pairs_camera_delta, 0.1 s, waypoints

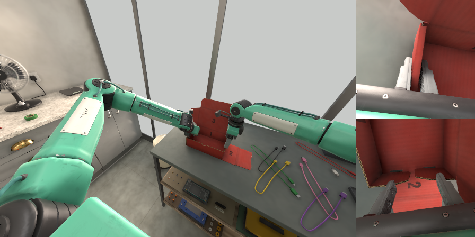R 271 124 653, -4 81 59, 43 -52 74, 67. L 95 97 767, 30 39 87, 87 26 -41, 13. Base. Camera 546, 0 -83 -56

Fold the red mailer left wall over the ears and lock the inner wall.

R: position x=+1 y=+9 z=+5 rotation rx=-1.0 ry=-0.1 rz=+0.1 grip=+1 | L: position x=-2 y=+2 z=+4 rotation rx=-0.1 ry=-1.0 rz=+1.0 grip=-9 | base forward=+0 left=+0 turn_left=+0.0
